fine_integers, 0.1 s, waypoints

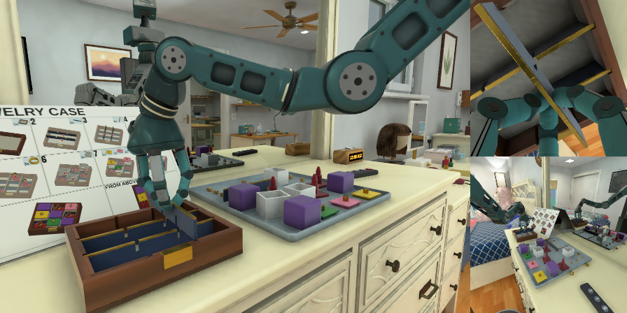R 422 415 87, -12 -6 -99, -85 -51 13, 1, tips 0 -7 151, 11 6 152, -6 3 150. Base. Camera -12 586 238, 79 -59 -15, -60 -80 -2
42218,41458,8680,26314,-14969,-1076,84,0,-665,15090,1106,638,15232,-583,336,15045,0,0,0

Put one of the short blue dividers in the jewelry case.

42218,41458,8080,26315,-15125,-1156,244,0,602,14315,-978,-552,13926,1005,-556,13866,31,0,2
